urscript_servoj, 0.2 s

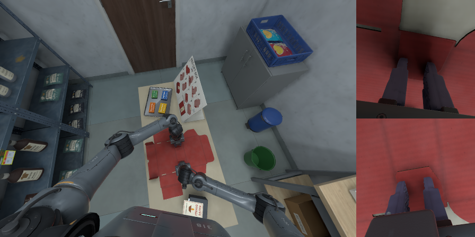R joints 10 27 -83 101 -1 -69 64, 217 -19 22, 24 9 -97, 36 -93 0, 24. L joints 37 9 -68 58 -74 -35 -35, 356 33 23, -24 -9 -97, 36 -93 0, 24. Torso joints 651. Base. Head 9 69. Camera 215 8 919, 36 5 -93, 15 -99 0
servoj([0.1788, 0.4716, -1.4423, 1.7574, -0.0172, -1.1958, 1.1160]) # right
rq_move(190) # right
servoj([0.6433, 0.1604, -1.1794, 1.0199, -1.2982, -0.6195, -0.6085]) # left
rq_move(189) # left
set_torso([0.651])
set_base([0.000, 0.000, 0.0000])
set_head([0.1500, 1.1997])

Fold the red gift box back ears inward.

servoj([0.1486, 0.4773, -1.3965, 1.7867, -0.0563, -1.2189, 1.1131]) # right
servoj([0.6464, 0.1740, -1.1772, 1.0570, -1.3104, -0.6360, -0.5834]) # left
set_base([0.000, 0.000, -0.0001])
set_head([0.1486, 1.2001])
